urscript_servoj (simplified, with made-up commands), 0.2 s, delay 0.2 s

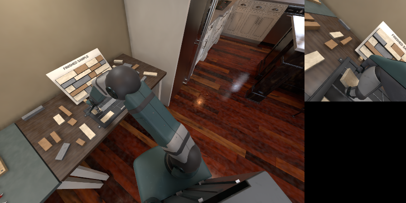R joints -36 41 98 4 0, 558 378 891, 0 0 -100, 81 59 0, 23, tips 15 21 124, 15 72 125, 6 45 62. Torso joints 629. Base. Camera 11 149 1573, 57 -20 -80, -33 -94 0
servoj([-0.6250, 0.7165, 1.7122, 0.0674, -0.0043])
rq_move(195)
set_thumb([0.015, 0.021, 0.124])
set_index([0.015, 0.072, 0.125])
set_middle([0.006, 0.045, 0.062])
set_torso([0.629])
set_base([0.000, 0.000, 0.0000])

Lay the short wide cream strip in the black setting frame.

servoj([-0.6276, 0.7412, 1.7040, 0.0477, -0.0023])
rq_move(236)
set_thumb([0.017, 0.040, 0.120])
set_index([0.017, 0.053, 0.120])
set_base([0.000, 0.000, 0.0001])
